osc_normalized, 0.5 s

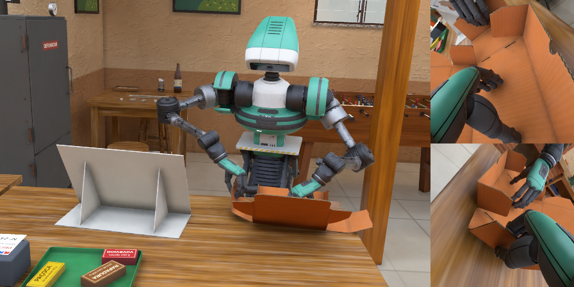R 515 -43 840, 18 4 -98, -9 100 2, 0, tips 15 42 123, 20 55 124, 4 56 124, -12 56 121, -27 56 109. L 500 191 795, 3 -1 -100, -33 94 -2, 91, tips 15 8 124, 21 -99 125, 4 -98 124, -13 -99 122, -28 -99 105. Base. Camera 2089 285 1461, -93 -24 -26, -26 96 4

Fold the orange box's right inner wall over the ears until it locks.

[-0.008, 0.058, -0.012, -0.276, -0.024, 0.000, 1.00, 0.001, 0.007, -0.002, 0.003, 0.017, 0.008, 0.000, 0.000, 0.000, 0.000, 0.000, 0.000, 0.000, -0.006, 0.000, 0.000, 0.000, 0.000, 0.000, 0.000, 0.000, -0.57, 0.001, -0.022, 0.007, 0.000, 0.000, 0.000, 0.001, -0.001, 0.006, 0.000, 0.000, 0.000, 0.000, 0.000, 0.000, 0.000, 0.000, 0.000]
